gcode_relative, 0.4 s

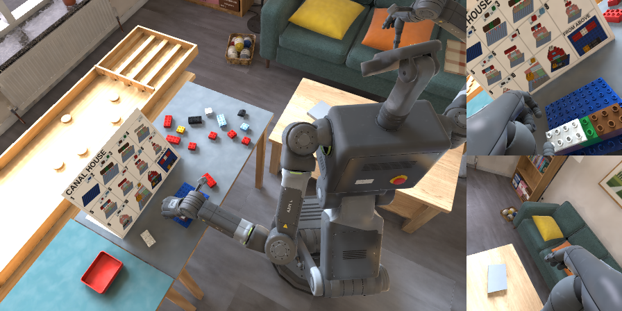R 452 -183 422, 0 0 -100, 100 0 0, 96, tips 15 -12 123, 21 106 124, 4 106 125, -13 107 122, -28 104 102. L -34 649 64, 0 0 -100, -44 -90 0, 25, tips 16 -19 108, 17 -75 108, 6 -43 74, -10 -40 66, -21 -39 60. Base. Camera -509 416 1207, 53 1 -85, -5 -100 -4

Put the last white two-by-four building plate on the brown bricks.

T1 G91 G1 X0.0 Y0.5 Z0.1
T2 G91 G1 X-26.8 Y46.4 Z-3.0 A-0.3 B0.1 C24.3 S26.6
T2 M100 (thumb) 0.5 -1.3 -1.4
